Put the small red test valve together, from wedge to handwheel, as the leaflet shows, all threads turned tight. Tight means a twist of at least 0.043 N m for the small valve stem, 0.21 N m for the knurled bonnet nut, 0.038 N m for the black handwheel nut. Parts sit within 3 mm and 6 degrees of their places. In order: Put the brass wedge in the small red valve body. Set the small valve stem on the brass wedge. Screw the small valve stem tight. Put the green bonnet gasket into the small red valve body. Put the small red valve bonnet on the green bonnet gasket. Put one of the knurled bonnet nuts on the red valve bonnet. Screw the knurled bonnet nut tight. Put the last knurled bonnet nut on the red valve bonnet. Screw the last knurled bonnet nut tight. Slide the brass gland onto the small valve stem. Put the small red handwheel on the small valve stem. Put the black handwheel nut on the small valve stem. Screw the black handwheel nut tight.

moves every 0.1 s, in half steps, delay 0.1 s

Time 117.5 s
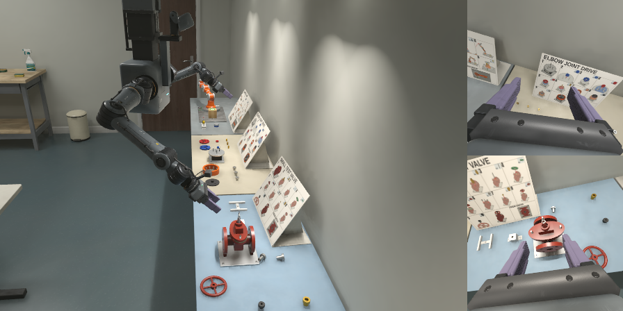C524 R491693562571570507511500401067e383607589 L503658862575564518524500403094e386639872

R496494500
hold
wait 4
R498502501
hold
hold
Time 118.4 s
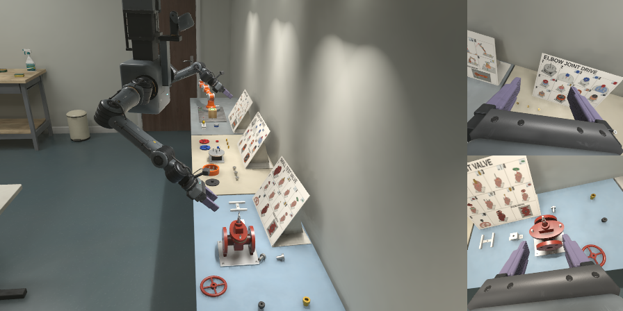C524 R489692562571570508511500401067e381606590 L503657862575564518524500403094e386639872

hold
B503498502
B510493506
B521486512
B531479518
B540474524
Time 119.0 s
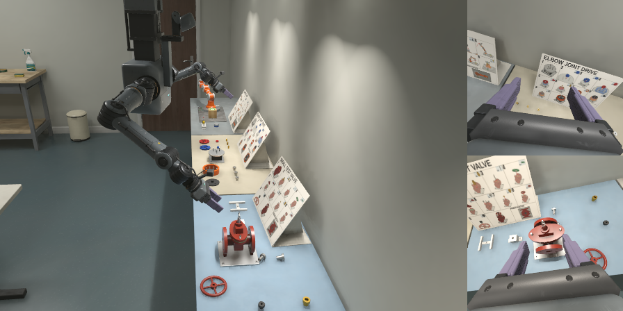C524 R496693560571570509513500401067e388606586 L504658861574564520526500403094e387639869

B547471528
B551468530
B551467530
B550468529
B547471527
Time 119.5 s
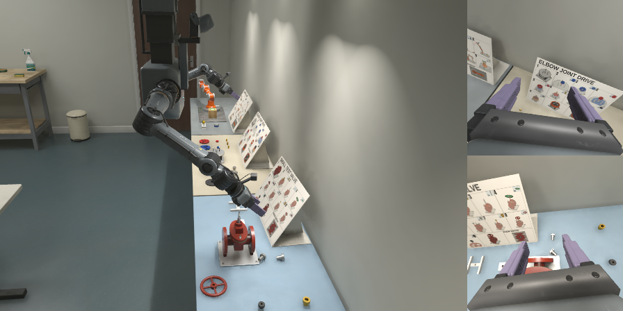C524 R540692554569570517523500403067e428606568 L515657854572564527536500407094e398639849

B541475524
B532480519
B522485514
B511492507
hold
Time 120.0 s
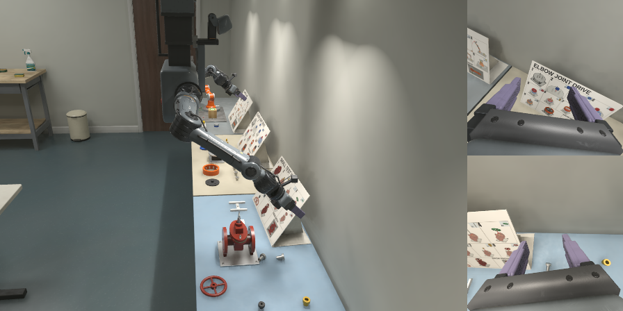C524 R574692553568570522531500405067e462606557 L525657849569564533544499410094e408639835

hold
hold
hold
hold
hold
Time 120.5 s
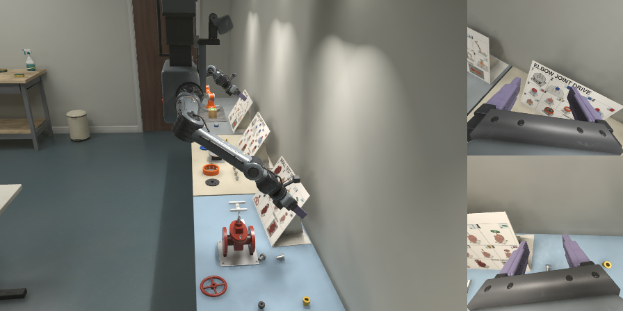C524 R575692553568570522532500405067e463606557 L524657849569564534544500410094e408639834

R492512501496496506482
R484526502490492512500
R477538502484490519500
R471548502481486524500
R467550504482484526500
